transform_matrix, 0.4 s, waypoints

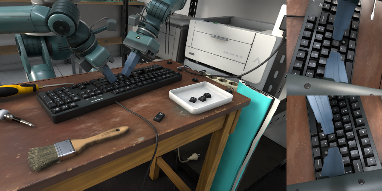R 454 -57 36, 1 57 -82, 100 -1 0, 0. L 453 -1 43, 0 -57 -83, -100 1 -1, 0. Base. Camera 921 -359 289, -64 60 -49, 65 75 7
right matrix: 0.006 1.000 0.010 0.454 0.821 -0.011 0.570 -0.057 0.570 0.005 -0.821 0.036; gripper: 0.000
left matrix: -0.019 -1.000 0.002 0.453 -0.825 0.015 -0.565 -0.001 0.565 -0.012 -0.825 0.043; gripper: 0.000
base: 0.000 0.000 0.000

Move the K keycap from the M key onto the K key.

right matrix: 0.008 1.000 0.005 0.453 0.825 -0.010 0.564 -0.057 0.564 -0.001 -0.825 0.031
left matrix: -0.018 -1.000 0.000 0.453 -0.825 0.015 -0.565 -0.001 0.565 -0.010 -0.825 0.015
